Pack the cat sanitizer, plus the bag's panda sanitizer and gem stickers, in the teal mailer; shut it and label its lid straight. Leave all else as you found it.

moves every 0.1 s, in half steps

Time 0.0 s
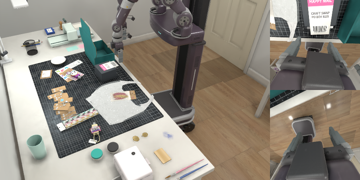C539 R476723691499600500467500594094e490598692 L475718602500600500466500594094e513603604

R502498500500500500460 L502498500500500500482
R500486508500496500460 L511500485500504500500
R494468520500488500460 L522502462500508500500
R487448534500480500478 L537502438500514500500
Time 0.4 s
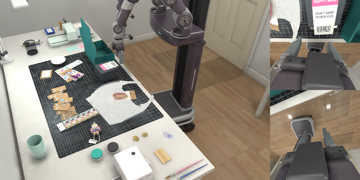C539 R475719694499600500462500592038e492595694 L477719597500600500470500595077e514603602

R483432543500474500500 L546502417498520500500
R483422549500472500500 L554504407498522499500
R481420552500470498500 L556504405498522499500
R484432545501474498500 L555504403498522499500
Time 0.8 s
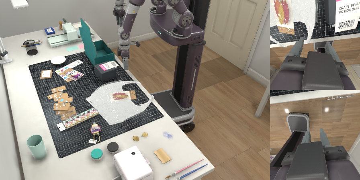C539 R471703704499600499443500583034e502585700 L488720577500600499486501599076e518601590

R488448536502480500500 L555504403498524499500
R493468522502488500500 L553504403496524499500
L555504403496522499500
R500496502 L556504405498522499500
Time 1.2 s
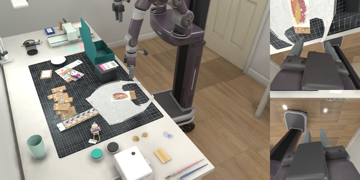C539 R470698708500600500438500578034e506582702 L499721557500600498503502600076e524601577

L553504403498522499500
L553504403496524499500
L555504403496524499500
L556506405498522499500
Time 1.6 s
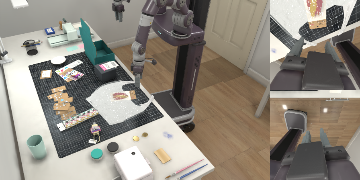C539 R470697708500600500438500578034e506582702 L509722540500600497518503598076e531603564

L555506403498522499500
L553504403496522499500
L553504403496524499500
L554504405496524499500
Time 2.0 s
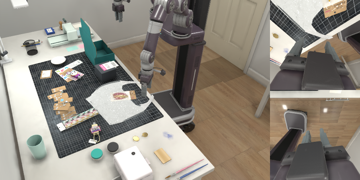C539 R470697708500600500438500578034e506582702 L521724517500600496536504593076e540607552

L553504403496522499500
L553504403498522499500
L553502403497522497500
L555502403496524499500
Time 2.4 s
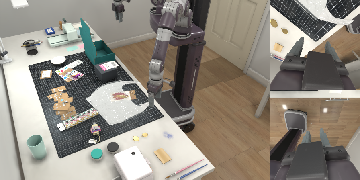C539 R470697708500600500438500578034e506582702 L531725499501600495549504587076e548614543

L556504405496524499500
L554504405496522499500
L552504406496522499500
L545502420496520499500
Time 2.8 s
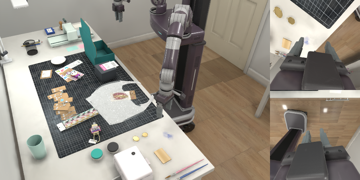C539 R470697708500600500438500578034e506582702 L543726477500600494564505577076e556624534

L535502438498516499500
L522500462498510499500
L510498483
hold
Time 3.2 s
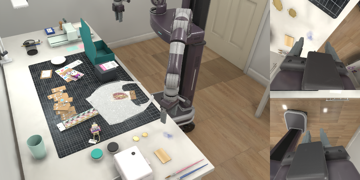C539 R470697708500600500438500578034e506582702 L547727470500600493569505573076e559631531

hold
hold
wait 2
R503500503 L500496502
hold
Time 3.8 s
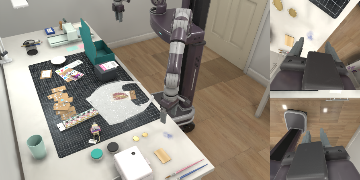C539 R470697708500600501438500578034e506582702 L547726470500600493569505573076e559631531

R501498504
R501498504 L500496502
hold
B501501499
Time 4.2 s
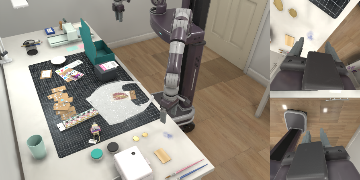C539 R470697708500600500438500578034e506582702 L547726470500600493569505573076e559631531

B505505490
B513511475
B522518458
B530524445
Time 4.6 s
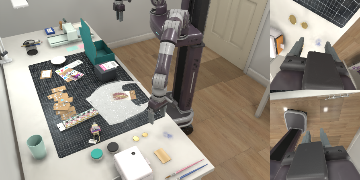C539 R471697711500600500445500583034e506582701 L527725466499600492575506566076e547631527

B535528435
B538530430
B538530430
B535528434
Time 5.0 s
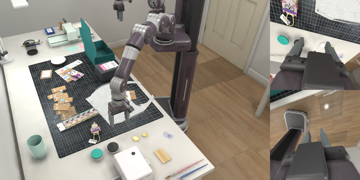C539 R472697713500600501463500593034e505582697 L478726462498600493586505550076e511631518

B530524443
B523519456
B515512473
B506505489
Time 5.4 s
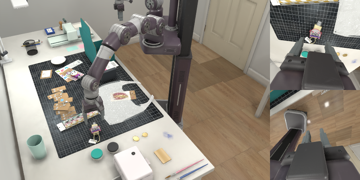C539 R473697715500600501473500596034e505582695 L450727465498600493592505540076e486630517

hold
hold
hold
hold
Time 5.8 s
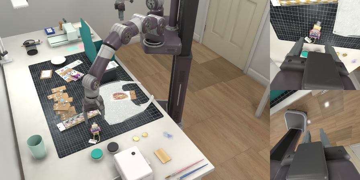C539 R474697715500600500473500596034e505582695 L451726466497600493591505540076e486631517

hold
hold
hold
L503500503
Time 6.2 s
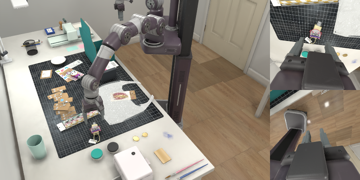C539 R473697715500600500473500596034e504582695 L451726466497600493591505540076e486631517

L501518504500500498500
L497538505497502495500
L496556507496502493500
L496562507496500491500
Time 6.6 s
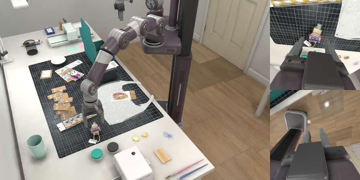C539 R473697715500600500473500596034e504582695 L450736466502600492592502539076e483637517

L499556504497500495500
L500544502
L504536499498500499500
L504530499
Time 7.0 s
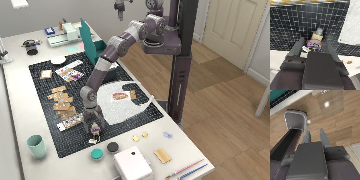C539 R474697715500600500473500596034e504582695 L450745466505599491592500539076e482648517

L502516500
hold
hold
L502496501500500502491
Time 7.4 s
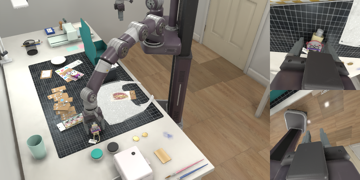C539 R473697715500600500473500596034e504582695 L450747466504599490592500539076e482650517

hold
hold
L500498502500500500491
hold
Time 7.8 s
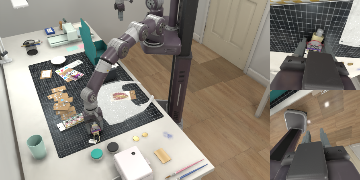C539 R473697715500600500473500596034e504582695 L450747466504599491592500539058e482650517

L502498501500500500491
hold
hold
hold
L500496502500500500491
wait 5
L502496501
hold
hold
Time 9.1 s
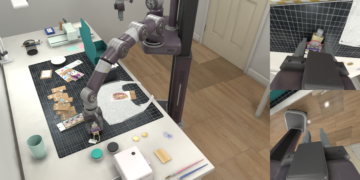C539 R473697715500600500473500596034e504582695 L450747466504599491592500539057e482650517

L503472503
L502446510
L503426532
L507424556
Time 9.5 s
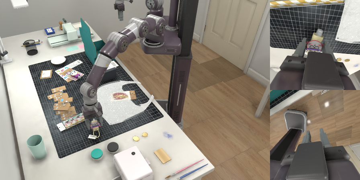C539 R473697715500600501473500596034e504582695 L450738469504599490592501539058e482639518

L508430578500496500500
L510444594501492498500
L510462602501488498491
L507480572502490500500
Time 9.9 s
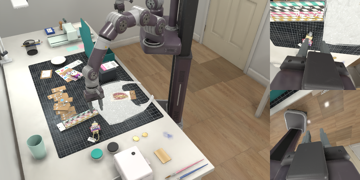C539 R473697715500600500473500596034e504582695 L452726487504599489590501544039e481619528

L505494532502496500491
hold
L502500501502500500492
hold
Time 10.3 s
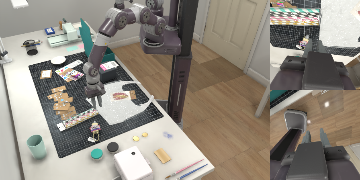C539 R473697715500600500473500596034e504582695 L452726491504599490589500545022e481617529

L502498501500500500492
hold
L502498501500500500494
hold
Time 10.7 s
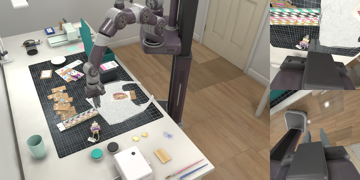C539 R473697715500600500473500596034e504582695 L452726491505599490589500545005e481617529

L500498502500500500497
L500500492500502500540
L499506467502506501540
L495514444505510503540
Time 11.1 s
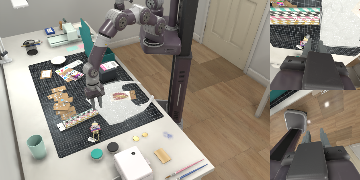C539 R473697715500600500473500596034e504582695 L452726488504600491590500544040e481619528

L493520426507512503536
L491528420507514503500
L494540430505512503500
L498552449503508503500
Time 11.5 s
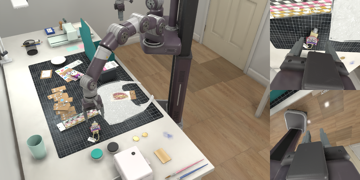C539 R473697715500600500473500596034e504582695 L450733472502600496594499535076e482634519

L500558473
L502556491499502502500
L502548500
L502536501
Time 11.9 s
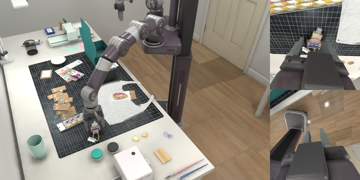C539 R473697715500600500473500596034e504582695 L450745469501600497594500533076e483648517

L500518500
hold
hold
L502496501500500500460
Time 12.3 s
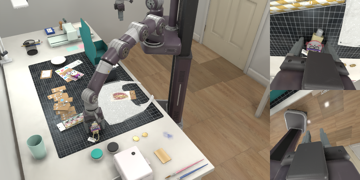C539 R473697715500600500473500596034e504582695 L450747469501600497594500534076e483651517

L502496501500500500460
L502498501500500500460
L502498501500500500490
L502498501500500500490
L502498501500500500490
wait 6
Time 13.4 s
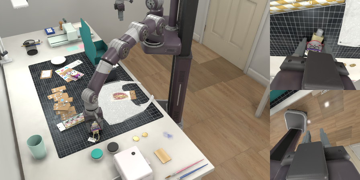C539 R473697715500600500473500596034e504582695 L450747469501600497594500533057e483651517

hold
hold
L503474503
L502448510
L503428528
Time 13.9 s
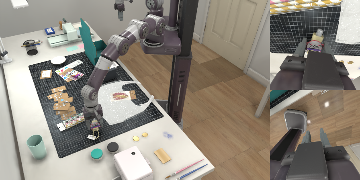C539 R473697715500600501473500596034e504582695 L450741470501600497594500534057e483645517

L505422554
L508426578500496500500
L509440592501492498500
L510460602501486498500
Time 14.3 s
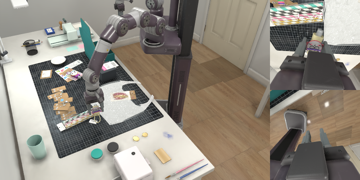C539 R474697715500600500473500596034e504582695 L451728486501600496593500537057e482623524

L511474608501482498500
L512482610501482498500
L510486613501480498500
L510488613501480498500
